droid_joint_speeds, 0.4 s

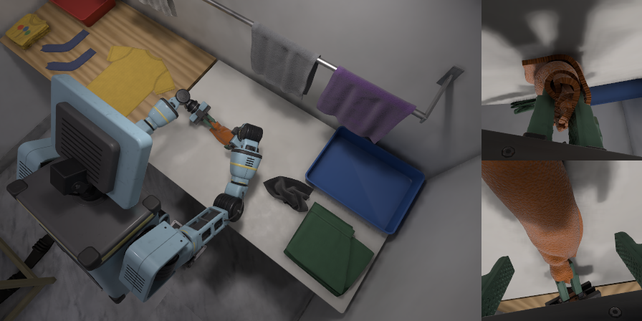R joints 70 8 -26 66 54 -95 -65, 600 -79 90, 0 52 -86, -100 -3 -2, 105. L joints 65 4 -12 47 69 -81 -110, 615 60 37, 5 -85 -53, 92 -17 36, 14. Torso joints 446. Base. Camera 213 -483 1267, 25 25 -94, 61 -79 -5

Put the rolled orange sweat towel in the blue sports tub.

[0.05, -0.16, -0.17, -0.16, -0.20, 0.07, 0.16, 0.04, 0.00, 0.00, 0.00, 0.00, 0.00, 0.00, 0.00, 0.91, 0.000, 0.000, 0.000, 0.000]
